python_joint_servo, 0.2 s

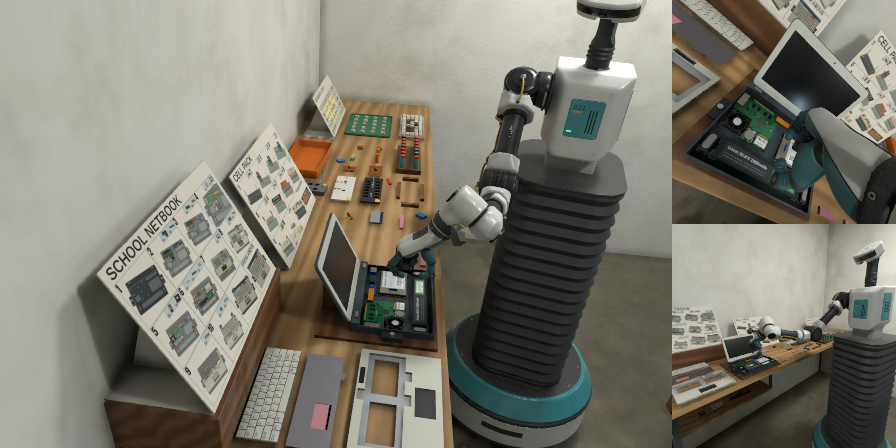R joints 49 0 57 -33 -93 70, 618 -319 92, -1 5 -100, 26 -97 -5, 18, tips 16 23 106, 17 69 107, 6 44 74, -10 40 65, -21 39 59. Torso joints 334. Base. Camera 1617 -134 810, -81 -31 -50, -38 93 3
arm.servo_j([0.860, -0.008, 0.996, -0.584, -1.627, 1.230])
arm.gripper.move(0.018)
arm.move_thumb(0.016, 0.023, 0.106)
arm.move_index(0.017, 0.069, 0.107)
arm.move_middle(0.006, 0.044, 0.074)
arm.move_ring(-0.010, 0.040, 0.065)
arm.move_little(-0.021, 0.039, 0.059)
torso.move(0.334)
base.move(0.000, 0.000, 0.000)

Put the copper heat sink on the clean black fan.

arm.servo_j([0.864, -0.008, 0.968, -0.583, -1.621, 1.234])
arm.move_thumb(0.017, 0.023, 0.107)
arm.move_index(0.017, 0.069, 0.108)
arm.move_middle(0.006, 0.044, 0.075)
arm.move_ring(-0.010, 0.040, 0.067)
arm.move_little(-0.020, 0.039, 0.060)
torso.move(0.358)
